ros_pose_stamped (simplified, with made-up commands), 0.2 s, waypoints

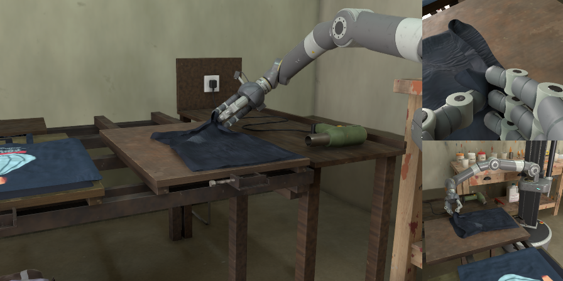R 716 -466 50, 69 44 -57, 33 -90 -29, 1, tips 0 -20 174, 30 1 177, 0 4 178, -30 1 177. Camera 336 964 302, 28 -94 -22, -96 -28 0
pose: {position: {x: 0.7165, y: -0.4663, z: 0.0499}, orientation: {x: -0.883, y: -0.092, z: -0.411, w: 0.208}}
gripper: {position: 0.0008}
thumb: {thumb_x: 0.0000, thumb_y: -0.0204, thumb_z: 0.1742}
index: {index_x: 0.0303, index_y: 0.0009, index_z: 0.1766}
middle: {middle_x: 0.0000, middle_y: 0.0037, middle_z: 0.1777}
ring: {ring_x: -0.0303, ring_y: 0.0011, ring_z: 0.1773}

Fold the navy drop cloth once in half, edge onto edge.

pose: {position: {x: 0.7165, y: -0.4664, z: 0.0527}, orientation: {x: -0.883, y: -0.091, z: -0.410, w: 0.210}}
gripper: {position: 0.0234}
thumb: {thumb_x: 0.0000, thumb_y: -0.0274, thumb_z: 0.1762}
index: {index_x: 0.0303, index_y: 0.0179, index_z: 0.1776}
middle: {middle_x: 0.0000, middle_y: 0.0217, middle_z: 0.1777}
ring: {ring_x: -0.0303, ring_y: 0.0221, ring_z: 0.1783}
